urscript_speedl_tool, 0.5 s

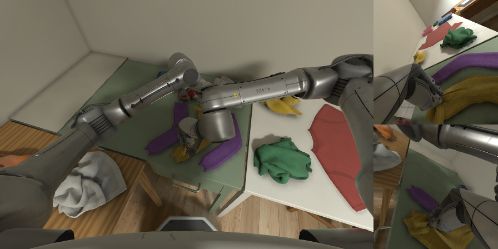R -2 536 310, 0 100 0, -64 0 77, 0, tips 17 45 135, 25 53 135, 9 56 136, -11 51 132. L 87 535 487, 0 100 0, -100 0 -2, 0, tips 17 -41 135, 26 -54 136, 6 -52 135, -11 -51 132. Base. Head 0 53. Camera 1390, 0 80 59, 100 0 0

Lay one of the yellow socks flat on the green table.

speedl(in_tool([0.001, 0.002, 0.039, 0.00, 0.00, 0.00]), a=5) # right
rq_move(255) # right
set_thumb([0.000, 0.000, 0.000]) # right
set_index([0.000, 0.000, 0.000]) # right
set_middle([0.000, 0.000, 0.000]) # right
set_ring([0.000, 0.000, 0.000]) # right
speedl(in_tool([0.000, 0.001, 0.041, 0.00, 0.00, 0.00]), a=5) # left
rq_move(255) # left
set_thumb([0.000, 0.000, 0.000]) # left
set_index([0.000, 0.000, 0.000]) # left
set_middle([0.000, 0.000, 0.000]) # left
set_ring([0.000, 0.000, 0.000]) # left
set_base([0.000, 0.000, 0.000])
set_head([0.00, 0.00])
